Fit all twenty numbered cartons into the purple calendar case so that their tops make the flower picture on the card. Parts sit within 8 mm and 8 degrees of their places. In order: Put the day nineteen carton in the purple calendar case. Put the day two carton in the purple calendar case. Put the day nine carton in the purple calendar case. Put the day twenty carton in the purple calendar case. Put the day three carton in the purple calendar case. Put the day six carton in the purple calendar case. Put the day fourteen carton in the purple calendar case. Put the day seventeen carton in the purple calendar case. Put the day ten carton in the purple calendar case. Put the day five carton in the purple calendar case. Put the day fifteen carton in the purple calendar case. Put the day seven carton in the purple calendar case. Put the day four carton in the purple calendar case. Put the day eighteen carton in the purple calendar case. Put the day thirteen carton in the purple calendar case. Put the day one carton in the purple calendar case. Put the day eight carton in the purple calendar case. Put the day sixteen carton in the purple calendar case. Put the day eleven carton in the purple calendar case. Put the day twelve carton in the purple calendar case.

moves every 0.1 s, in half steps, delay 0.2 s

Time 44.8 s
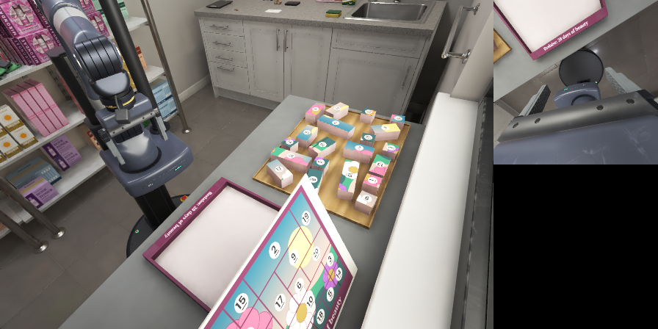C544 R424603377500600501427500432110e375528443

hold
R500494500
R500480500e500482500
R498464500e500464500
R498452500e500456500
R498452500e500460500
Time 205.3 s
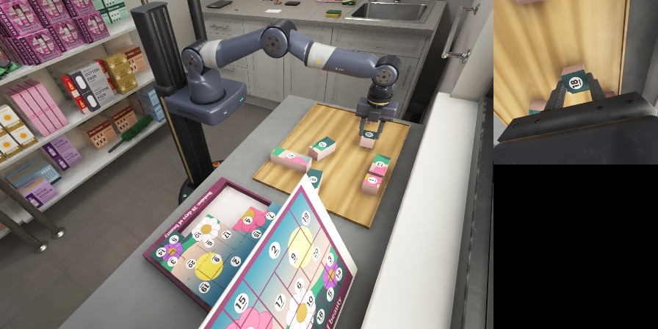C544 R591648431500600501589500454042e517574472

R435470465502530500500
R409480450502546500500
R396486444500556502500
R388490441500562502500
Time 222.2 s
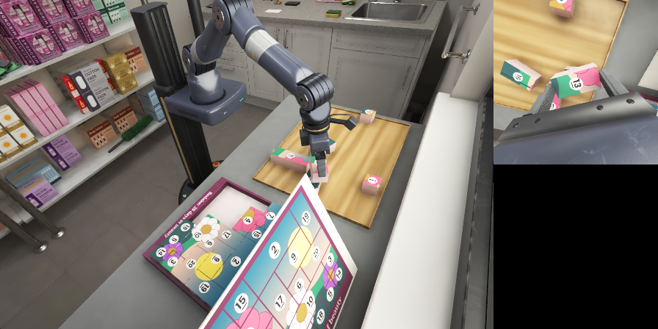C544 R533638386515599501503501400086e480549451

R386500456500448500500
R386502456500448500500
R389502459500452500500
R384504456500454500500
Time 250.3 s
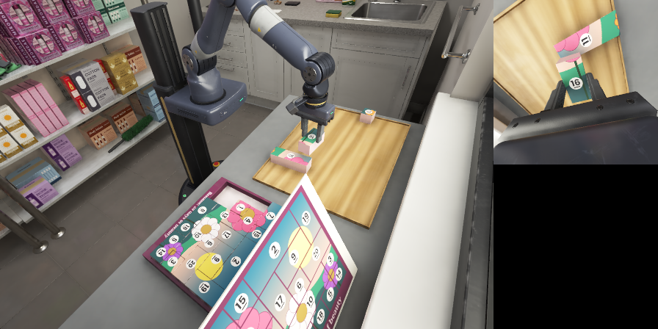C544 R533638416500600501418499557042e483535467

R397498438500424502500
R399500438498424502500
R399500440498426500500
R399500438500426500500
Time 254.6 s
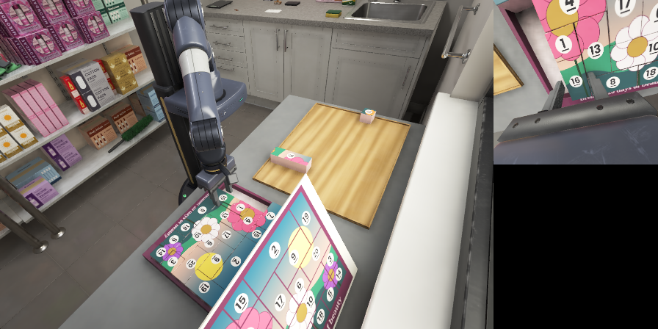C544 R467652374500600500441500419048e454546443

R505484505
R516468513
R541466533500498500500
R566476554
R584484567500498500500
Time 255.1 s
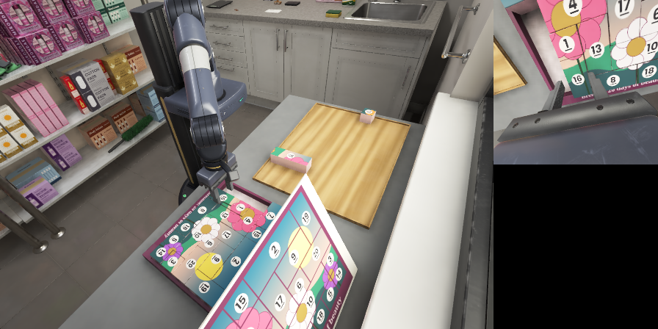C544 R471648377500600500442500419048e456542446

R591490572500496500500
R595496573
R595498573500496498500
R593502573500496498500
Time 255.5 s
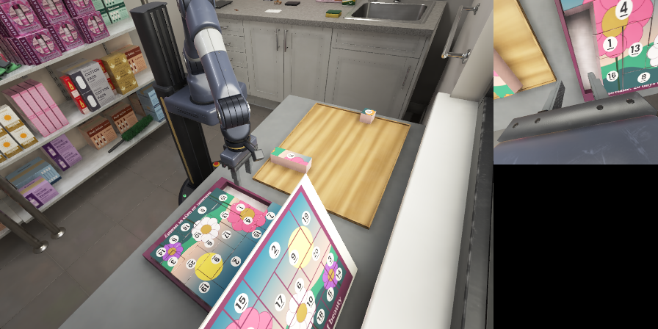C544 R491645392500600500443500418048e465536455

R593504575502496500500
R590506570502496500500
R586508567500496498500
R563512549
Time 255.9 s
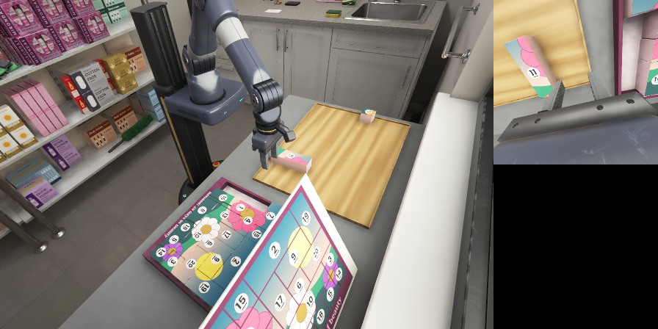C544 R509646406499600501446500416048e476534462

R543512536
R520506516
hold
R498498500
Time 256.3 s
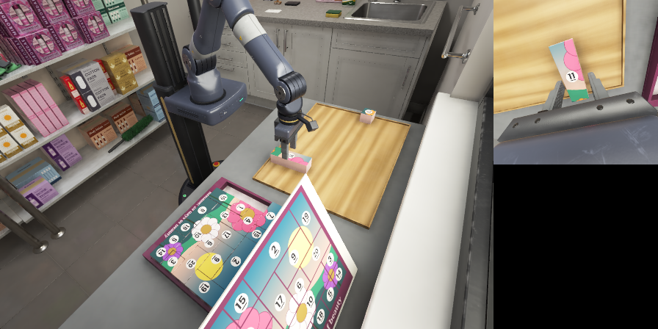C544 R522649415500600500447500415048e481535465

hold
hold
hold
hold
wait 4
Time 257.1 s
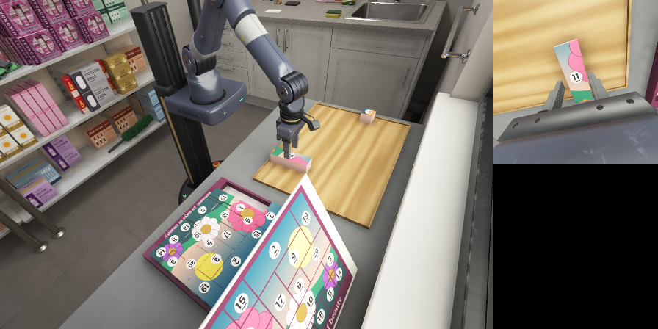C544 R522649415500600500447500415048e481535465

R498510500
R498522498500500502500
R498526498
R498522502
R498512502
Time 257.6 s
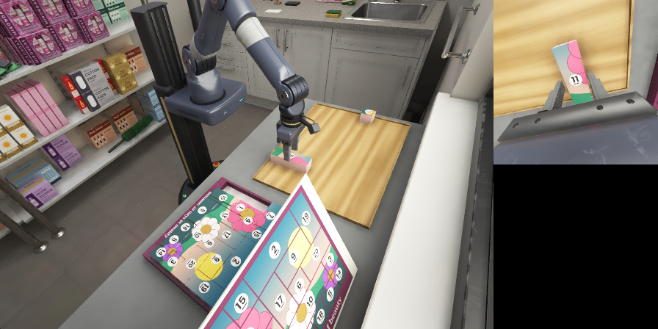C544 R522653415499600500447500415048e482537464

hold
hold
R498500502500500500488
hold
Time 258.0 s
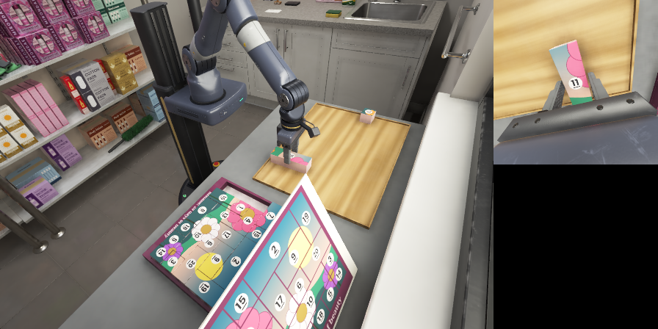C544 R522654415499600500447500415048e483538463

hold
hold
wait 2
R500478500500500500490
R498454500
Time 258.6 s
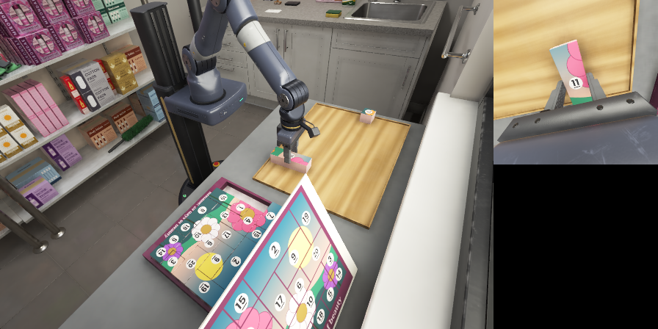C544 R521654415499600500447500415043e483538463

R496436499
R491432492
R473446469
R452466445500502500500
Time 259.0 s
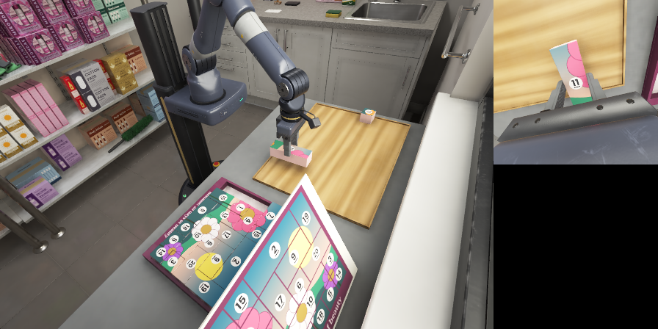C544 R520641413499600500447500415042e479533467

R435482426500504500500
R425492414500504500500
R420498409500506500500
R420502409500506500500
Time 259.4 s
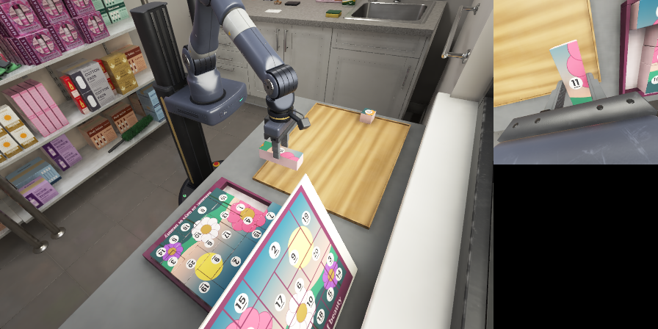C544 R506638397499600501445501417042e472534461

R423506414498504500500
R429508419498504500500
R444510438
R462512459
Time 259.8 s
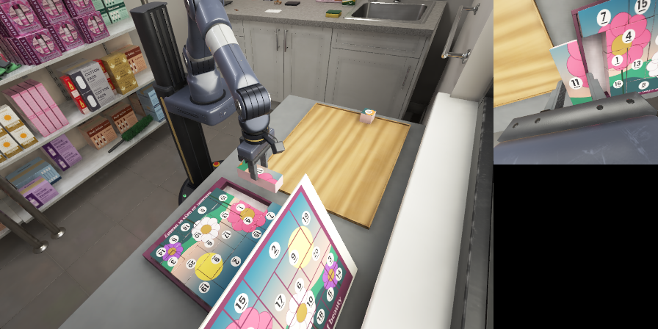C544 R490640378500600501442501419042e465541450

R483508483
hold
R500498502
R500498502
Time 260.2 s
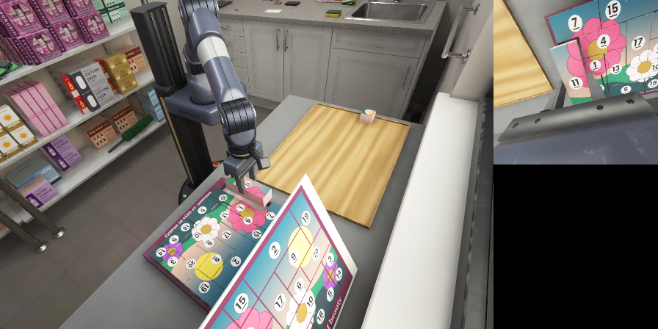C544 R486641374500600501442500419042e463544446

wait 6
R499498504
hold
hold
hold
R500506502500502500500
